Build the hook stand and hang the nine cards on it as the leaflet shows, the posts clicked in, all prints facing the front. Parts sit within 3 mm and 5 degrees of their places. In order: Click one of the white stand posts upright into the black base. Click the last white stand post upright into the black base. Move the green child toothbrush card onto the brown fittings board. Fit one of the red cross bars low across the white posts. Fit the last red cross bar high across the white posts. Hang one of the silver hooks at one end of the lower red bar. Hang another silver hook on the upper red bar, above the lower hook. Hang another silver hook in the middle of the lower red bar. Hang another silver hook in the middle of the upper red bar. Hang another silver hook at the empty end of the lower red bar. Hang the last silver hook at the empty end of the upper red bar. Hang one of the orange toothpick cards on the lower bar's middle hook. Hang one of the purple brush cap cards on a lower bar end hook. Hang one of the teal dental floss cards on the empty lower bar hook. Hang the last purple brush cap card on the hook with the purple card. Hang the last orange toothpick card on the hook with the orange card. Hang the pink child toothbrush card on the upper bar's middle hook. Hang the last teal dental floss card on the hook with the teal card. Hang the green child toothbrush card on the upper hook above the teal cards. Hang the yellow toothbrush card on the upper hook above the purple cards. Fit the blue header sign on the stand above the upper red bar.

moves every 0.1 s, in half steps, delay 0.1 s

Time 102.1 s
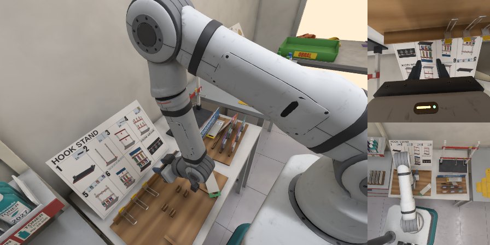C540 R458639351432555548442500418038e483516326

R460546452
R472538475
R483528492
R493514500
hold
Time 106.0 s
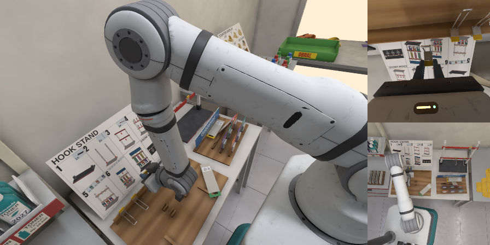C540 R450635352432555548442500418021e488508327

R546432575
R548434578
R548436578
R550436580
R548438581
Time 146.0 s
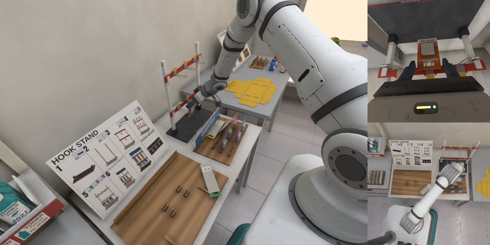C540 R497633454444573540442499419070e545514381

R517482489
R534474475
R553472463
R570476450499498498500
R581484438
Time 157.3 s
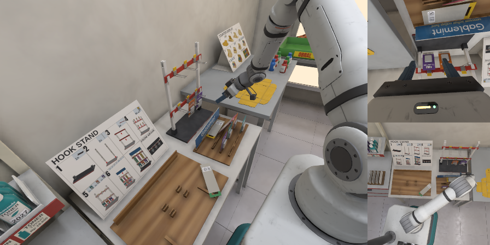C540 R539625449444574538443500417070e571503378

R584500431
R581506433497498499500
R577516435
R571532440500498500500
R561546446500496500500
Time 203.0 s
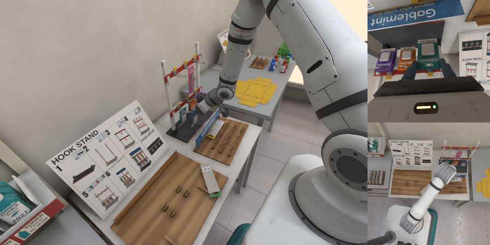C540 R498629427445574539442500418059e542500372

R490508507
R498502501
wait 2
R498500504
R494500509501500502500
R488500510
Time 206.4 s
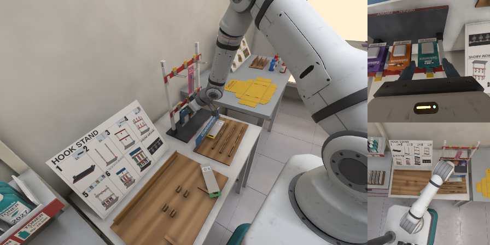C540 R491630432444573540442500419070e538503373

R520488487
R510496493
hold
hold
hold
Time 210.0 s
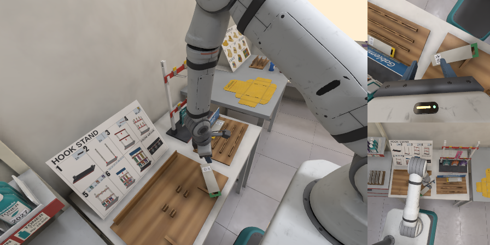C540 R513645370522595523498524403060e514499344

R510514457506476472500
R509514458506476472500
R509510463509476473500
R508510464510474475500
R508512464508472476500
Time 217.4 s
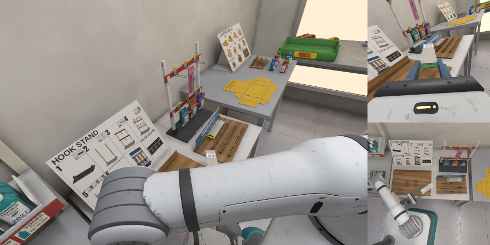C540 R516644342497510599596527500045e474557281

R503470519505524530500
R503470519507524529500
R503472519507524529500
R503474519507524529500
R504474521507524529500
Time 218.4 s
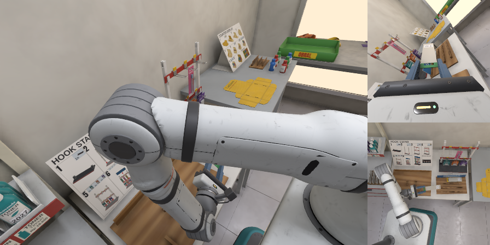C540 R518630353537508593560574470045e477535302

R501478521511524528500
R501478521511524528500
R503476519511524528500
R501478521511522528500
R501478521512522526500
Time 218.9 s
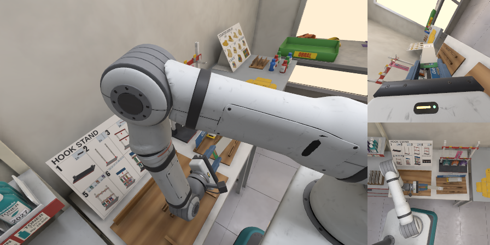C540 R518624358553511584533589468045e481527310

R503478522512524526500
R501478521513524527500
R501478521515524526500
R501478521515524526500
R500478522515524526500
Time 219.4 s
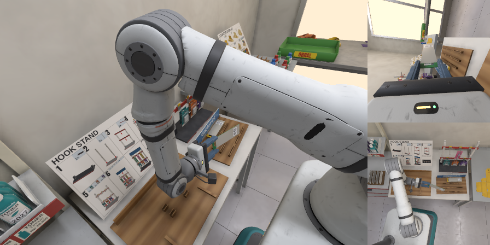C540 R518619364567516572503597475045e487518318

R500478522515524526500
R501480521514524525500
R500480522514524525500
R500480522516524525500
R500480522516524525500
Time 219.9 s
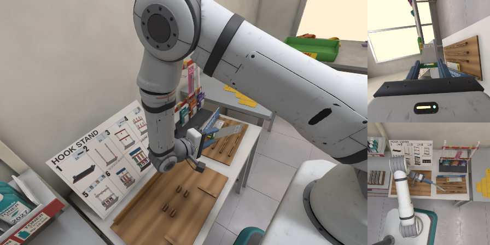C540 R518612370578526557473596493045e495508326

R498480523515524523500
R498478523515524523500
R498478523518524524500
R498478523517524522500
R499480524517526522500
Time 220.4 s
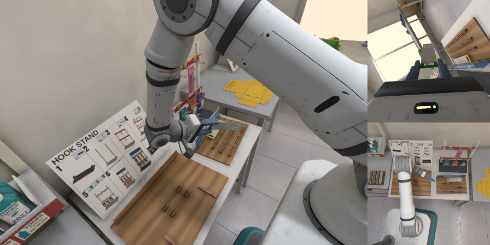C540 R518607376582537543453587516045e503501332

R499480524517526522500
R497478525517526522500
R496478524517526522500
R496480524517526522500
R497480525517526522500
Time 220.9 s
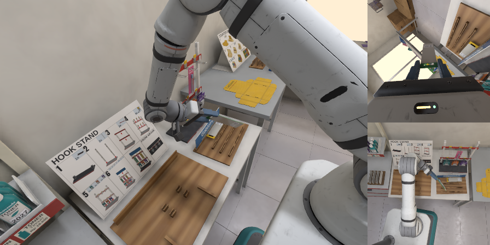C540 R517601383582549529443571541045e510496336

R496480527516526521500
R496480527516526521500
R495480525518526520500
R495480525518528520500
R495480525516528521500
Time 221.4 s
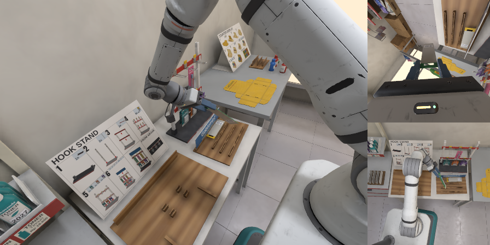C540 R516597389578560519444553563045e516492338

R494480528516528521500
R494480528518528520500
R492480529518528520500
R492480529518528520500
R492480529515528519500
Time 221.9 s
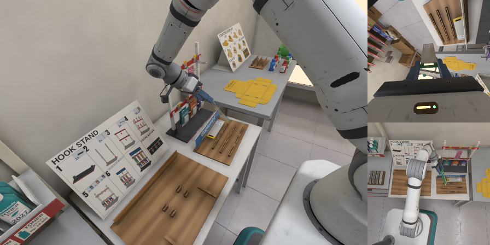C540 R514591398567573509457530585045e523489342

R492480529515530519500
R491482530515530519500
R491482530515530519500
R488482529515530519500
R488482529514530517500
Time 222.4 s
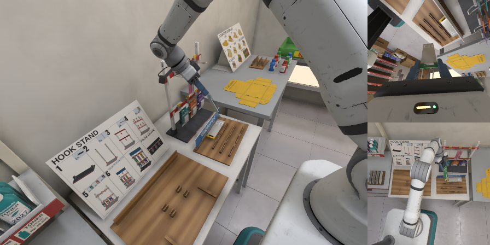C540 R511586405556583502477513596045e528487344

R489482531512530518500
R489484531512532518500
R487484532512532518500
R486486530512532518500
R485486531511532517500
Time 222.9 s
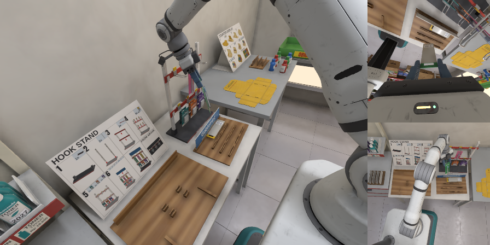C540 R507581414539592497508499600045e533487348

R485488531509532518500
R483492533509532518500
R482494531509532518500
R479496530506532517500
R476500530504532517500
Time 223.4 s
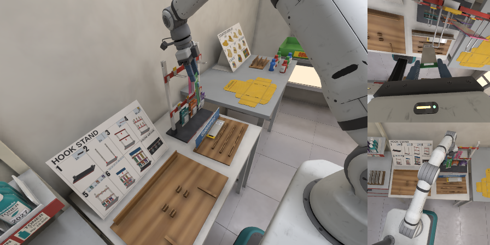C540 R502579423522597495539496592045e535490352

R477506527503530515500
R480510520502526513500
R484510513501518509500
R491506508502510506500
R495504503
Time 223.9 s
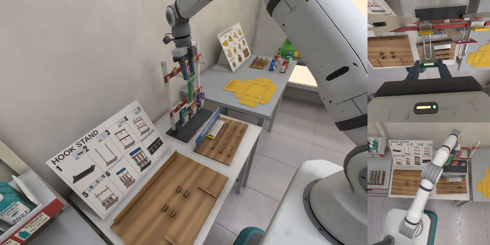C540 R497581428511599493557500582045e535494356

R498500501500502500500
hold
hold
R496498501
R491496504
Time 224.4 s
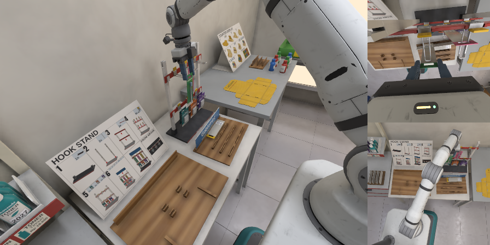C540 R497581428511599493558500582045e535494356

R487498509
R485500510
R487502509
R487504509
R483506514
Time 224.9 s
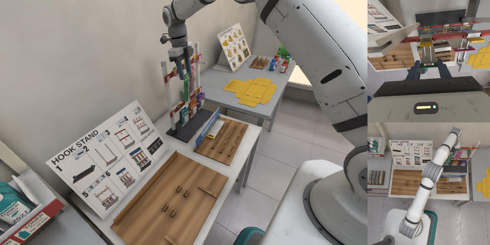C540 R493581430511599493558500582045e533497358

R479506516
R478504514501500502500
R482502512502500503500
R491500508
R498500504
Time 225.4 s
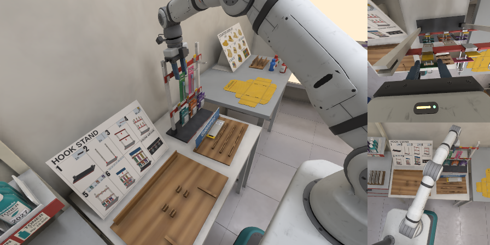C540 R488582434509599494557500582045e530503361

hold
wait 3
R498500501501500502500
R497500502502500503500
R495500503503500505500
R495502503
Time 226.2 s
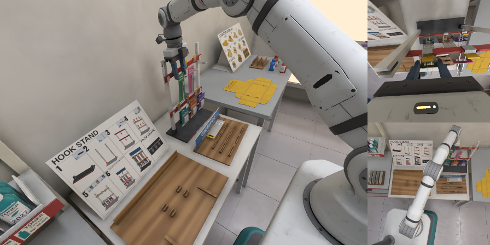C540 R488583434508600494557500582045e530503361

hold
R498500501501500502512
R500498500
hold
hold
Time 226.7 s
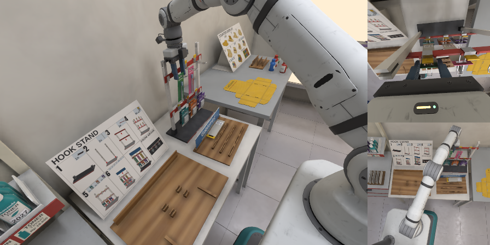C540 R487583435506600496557500582047e531503361

hold
hold
hold
hold
hold
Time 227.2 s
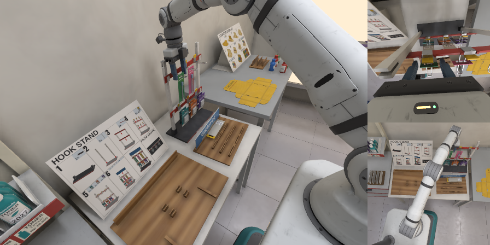C540 R487583435506600496557500582057e531503361

hold
hold
hold
R503488498
R507478496500500500497
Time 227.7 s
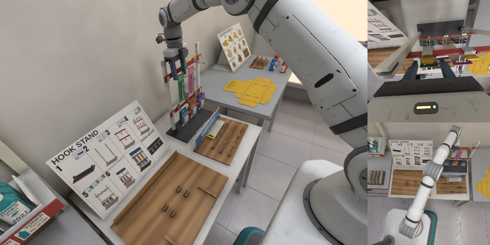C540 R487583435506600496557500582057e531502360

R518470488500496500500
R530474480500488500497
R546486472500478500500
R559504466498470501497
R565518472498466501500
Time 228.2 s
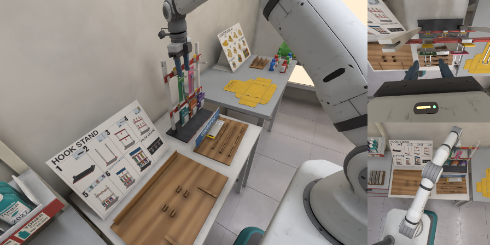C540 R493577431506600496550500587051e535494356

R565528479499462503497
R562536489499460503500
R560544497498462501497
R555552505498462501500
R553560511498462501497
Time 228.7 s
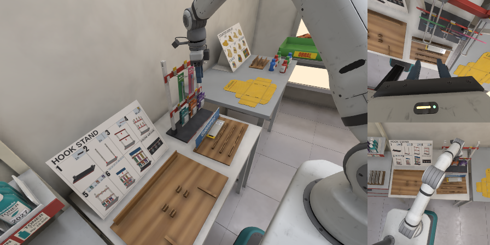C540 R512587426505600498514501599042e545487354

R548564519499462503500
R545568525499462503497
R544576531499462503500
R542580535501460502497
R539582539501460502500
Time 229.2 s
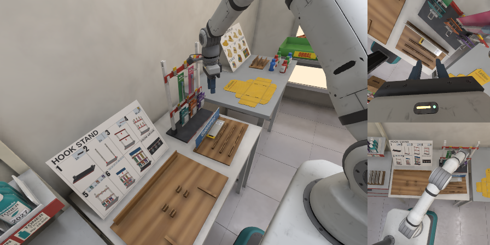C540 R523604432504600499481502598036e548493361

R537584543499462503497
R537586543499462503500
R537588543501462502497
R533586540501462502500
R532588539501462502497
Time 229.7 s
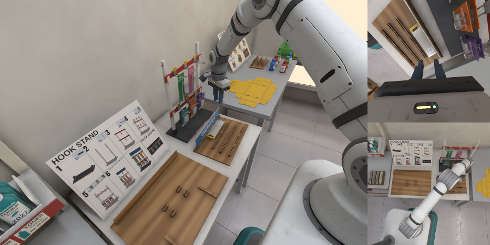C540 R534629444502600500444501583027e552515377

R531590537499462503500
R529588534499462503497
R523580528501464502500
R518570520501470502497
R510550512501480502500
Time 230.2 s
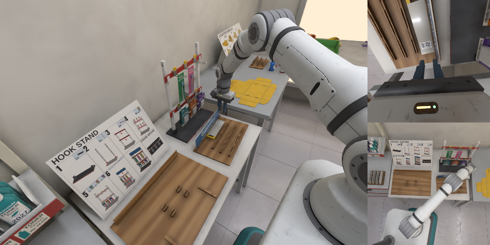C540 R541651453501600500421501561021e556533384

R505530504501488502497
R501512502
R500504500
hold
hold
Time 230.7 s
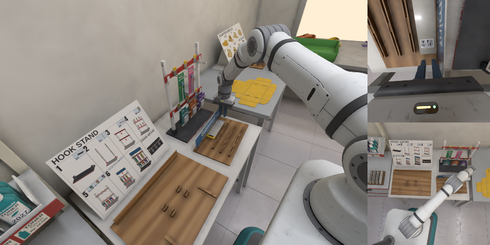C540 R543659455500600500415500553015e557540385

R499510498
R499522498
R499532498
R498534497502500499500
R493524490
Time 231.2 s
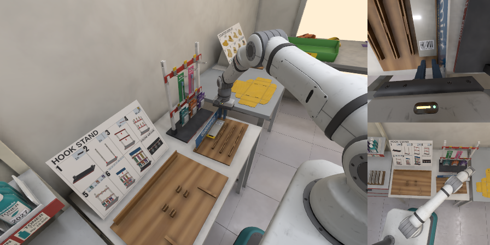C540 R543664455500600500415500553015e556544386

R488508482
R484500475
R481498467
R479498464
R478500462
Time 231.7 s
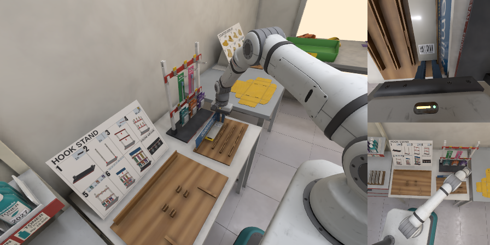C540 R539666448500600501415500553015e554542385

R475500461
R475500461
R476498463
R478498462
R478500462
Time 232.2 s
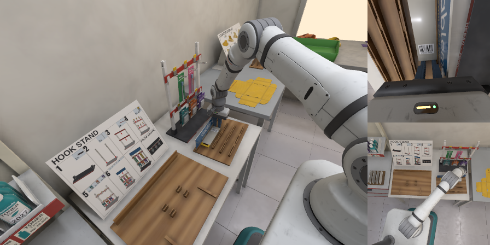C540 R532666438500600501415500553015e549535383

R476500463
R476500463
R478500462
R478498462
R476498463
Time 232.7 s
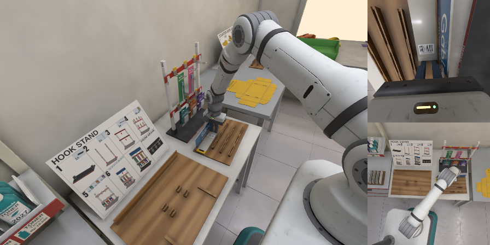C540 R526666428500600501415500553015e544531380

R481500467
R486500478
R496492493
R502484503
R503468505
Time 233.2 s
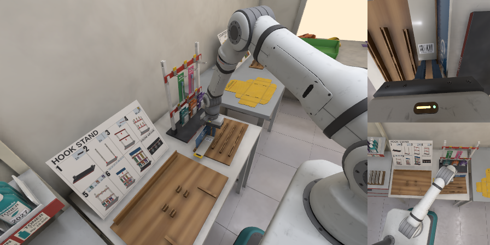C540 R522665422500600501415500553015e540527378

R504456502
R501458502
R500472500
R500486500
hold
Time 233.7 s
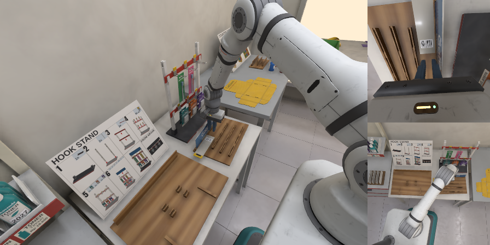C540 R523656423500600501415500553015e541520376

hold
hold
R503500498499496498540
R510500493498492497540
R516500487496484493540
R521500481492478491540
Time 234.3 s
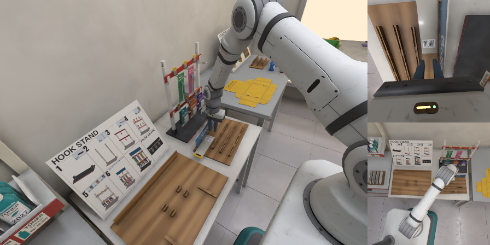C540 R524656422502600500413502549025e541520375

R524498475491472489500
R524498470491468487500
R519498471490466485500
R515498471490466485500
R510498472489466486500
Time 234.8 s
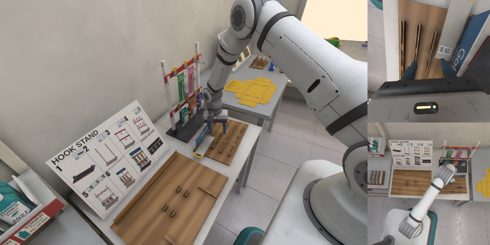C540 R530656415515599494404516522060e540519375

R509496473489466486500
R508496471490466485500
R503496472491466487500
R501496473490466488500
R500496474489466486500
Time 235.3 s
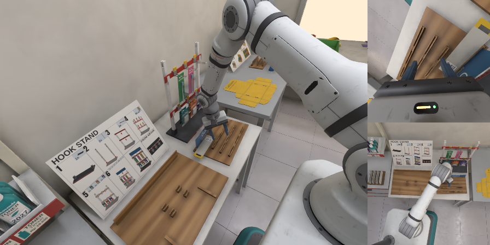C540 R532655407530595492405529489060e535519372

R500496474490466485500
R497496473490466485500
R495494474490466485500
R494494476490468485500
R492496477490468485500
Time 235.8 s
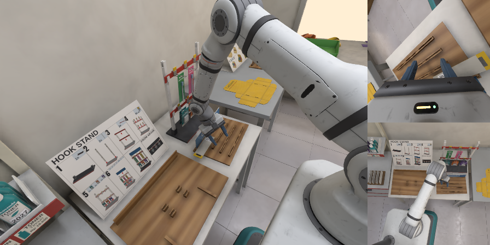C540 R531654400545589495419539457060e527519368

R492496477490466485500
R489494476490466485500
R489494476490466485500
R488496477490466485500
R488494477490466485500
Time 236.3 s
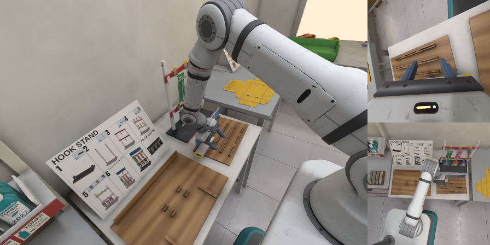C540 R528653393559581505446544428060e517520362

R488494477492468484500
R488494477492468484500
R484496479492466484500
R484496479492466484500
R484496479492468484500
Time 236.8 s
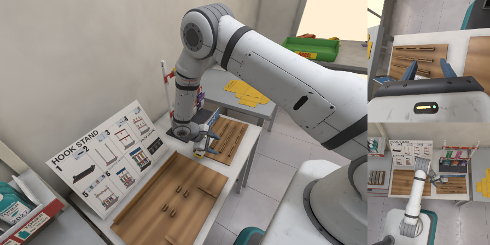C540 R524651388566573518474544414060e509522356

R484494479492468484500
R484494479494466483500
R485496481494466483500
R485496481492468481500
R484498482492468481500
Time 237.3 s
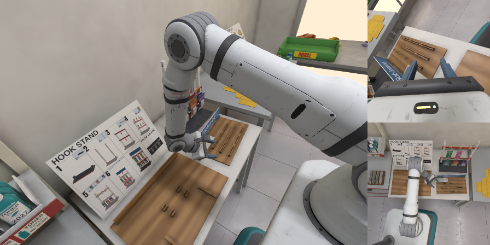C540 R520650382569564534509539408060e501524348

R484498482494468480500
R484498482495468482500
R485498484495468482500
R485500484494468480500
R485500484494468480500
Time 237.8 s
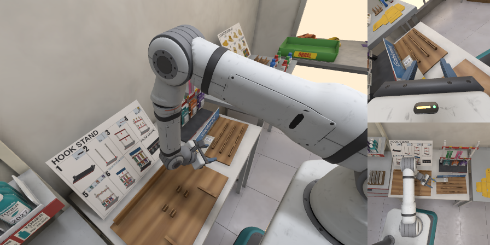C540 R516650378567554552543529414060e493527339

R485500484494468480500
R486502485496468479500
R486506485496468479500
R485506488496470479500
R488508489496470479500
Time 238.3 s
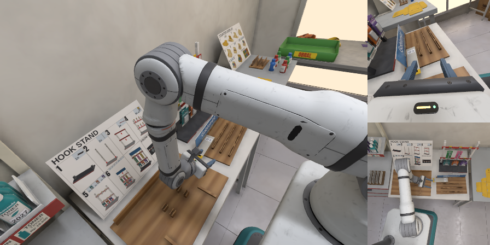C540 R512651374558544568571514431060e487532331

R489512490497474481500
R491512494497478485500
R496510498498484489500
R500508500499490491500
R500504500
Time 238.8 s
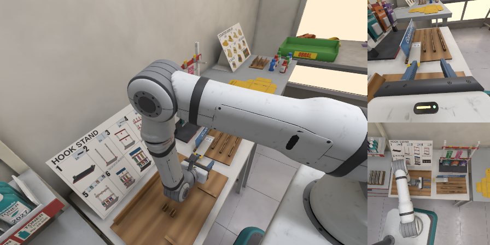C540 R509653372549538578584501446060e483539326

hold
hold
hold
R500500500 B503500500
B511500500
B522500500
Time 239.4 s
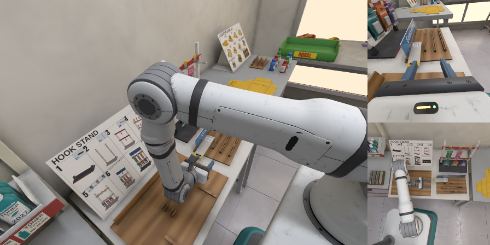C540 R509654372549537579585500447060e482540326

B529500499
B530500499
B524500499
B514500499
hold
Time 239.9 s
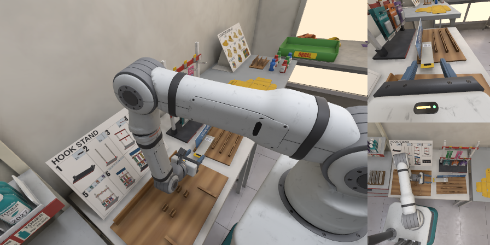C540 R499654382549537579585500447060e473540335

hold
hold
hold
hold
hold
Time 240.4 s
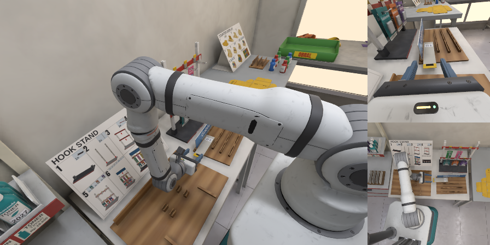C540 R498654382549537579585500447060e472540336

R497498495 B500500500
R492496488
R492504484
R494514487
R501526502
